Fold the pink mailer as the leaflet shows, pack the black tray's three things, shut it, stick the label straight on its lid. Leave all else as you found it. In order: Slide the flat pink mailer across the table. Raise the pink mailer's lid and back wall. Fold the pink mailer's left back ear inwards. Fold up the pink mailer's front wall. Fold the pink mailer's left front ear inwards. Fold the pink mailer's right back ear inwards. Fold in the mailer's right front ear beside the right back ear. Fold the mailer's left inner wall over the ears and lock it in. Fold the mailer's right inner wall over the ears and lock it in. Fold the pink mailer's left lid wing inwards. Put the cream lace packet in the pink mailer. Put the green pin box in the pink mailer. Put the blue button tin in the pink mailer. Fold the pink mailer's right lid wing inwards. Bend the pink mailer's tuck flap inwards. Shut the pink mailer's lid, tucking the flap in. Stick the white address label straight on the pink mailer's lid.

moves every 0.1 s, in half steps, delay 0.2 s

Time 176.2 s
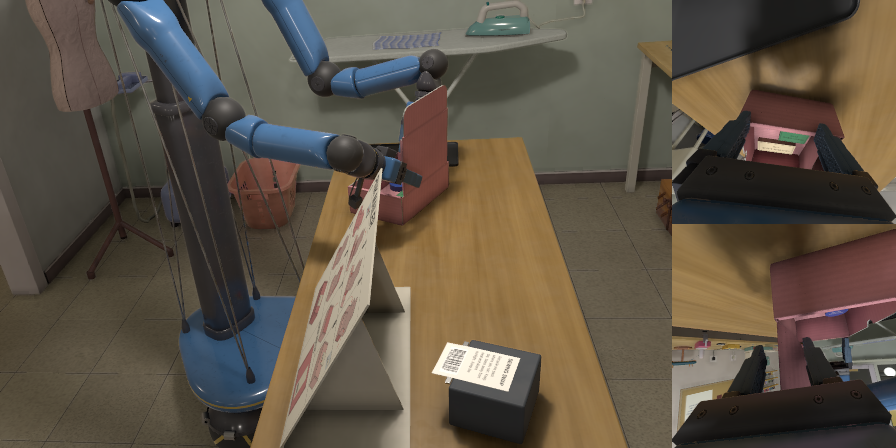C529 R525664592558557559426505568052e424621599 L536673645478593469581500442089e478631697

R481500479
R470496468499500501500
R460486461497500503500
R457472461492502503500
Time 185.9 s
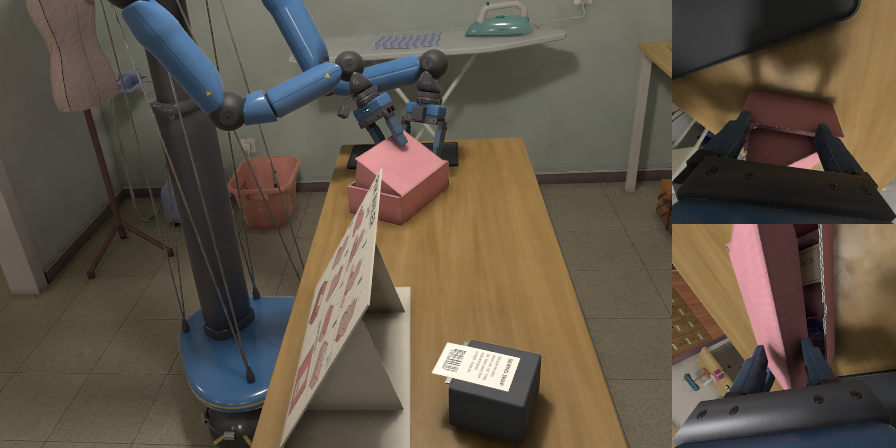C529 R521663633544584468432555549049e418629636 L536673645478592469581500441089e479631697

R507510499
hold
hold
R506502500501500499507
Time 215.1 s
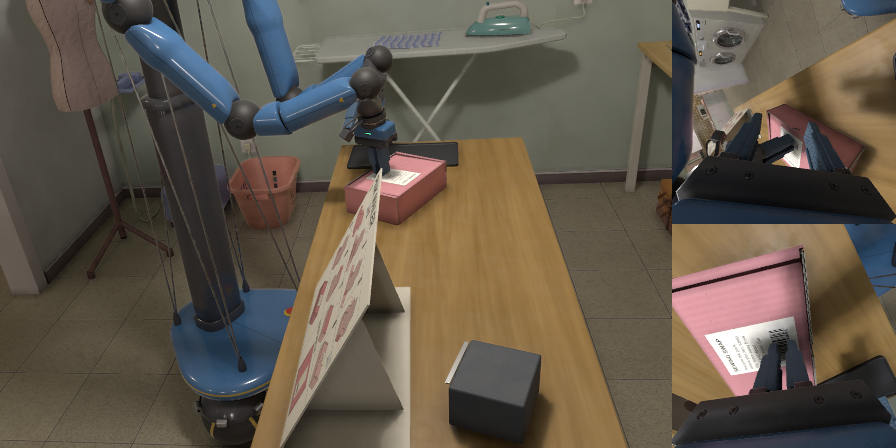C529 R510671622512599507421505561013e427634631 L497657649467564431554573542060e450653720

R452454452497504477540
R456460454497504477530
R466472463498502484500
R479482476499502490500
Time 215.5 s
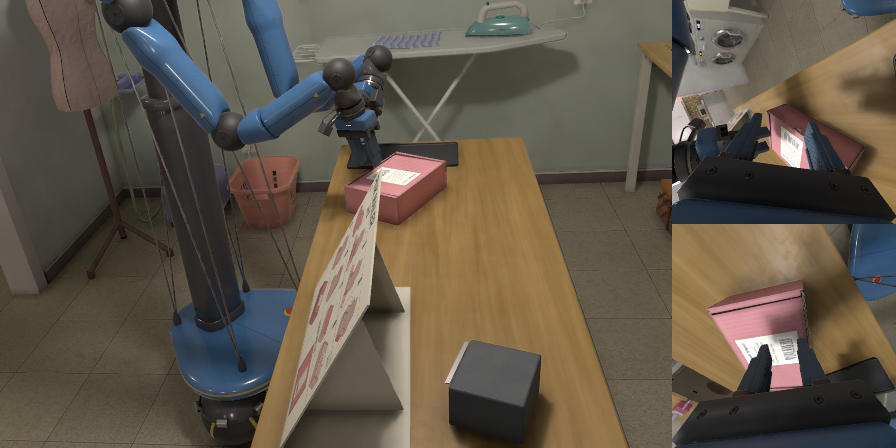C529 R501660613527596505425518563051e416642628 L496657649467564431554573542060e450653720

R490490490
hold
R500500500
hold
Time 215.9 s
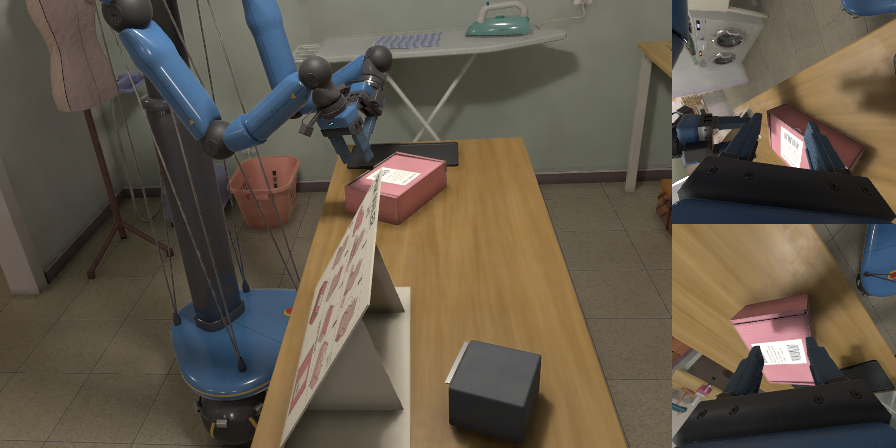C529 R497657609534594504427524564060e412643627 L496657649467564431554573542060e450653720

hold
hold
hold
hold
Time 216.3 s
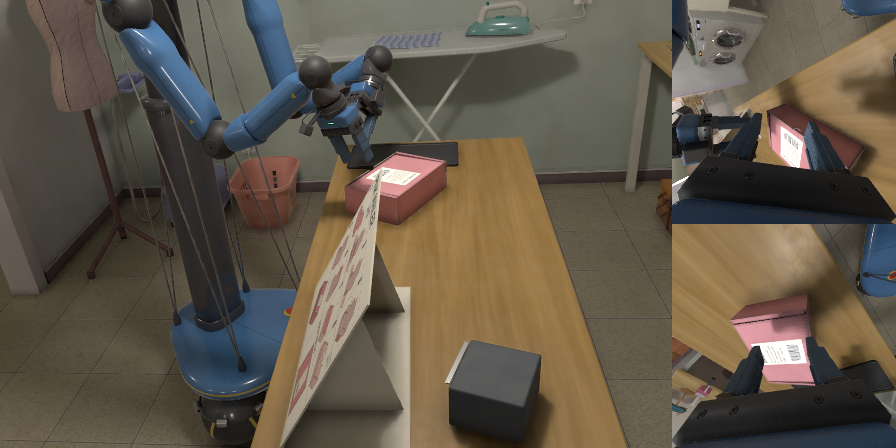C529 R497657608534594504427523564060e413643627 L496657649467564431554573542060e450653720

hold
hold
hold
hold
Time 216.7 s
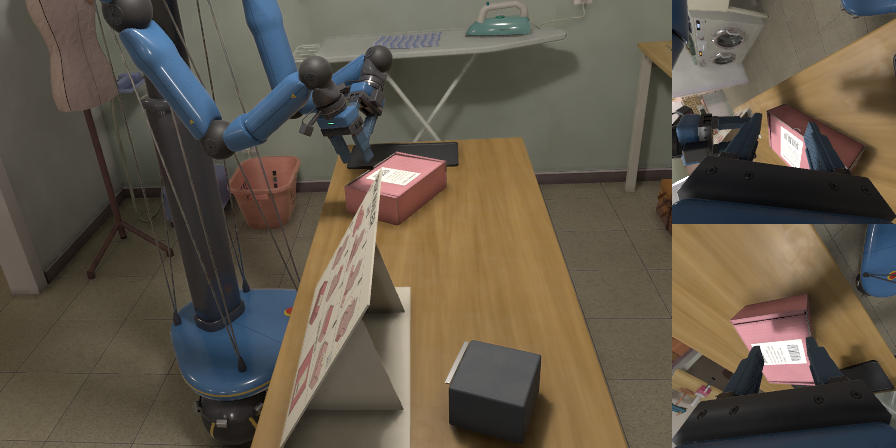C529 R497657608534594504427523564060e413643627 L496657649467564431554573542060e450653720

done
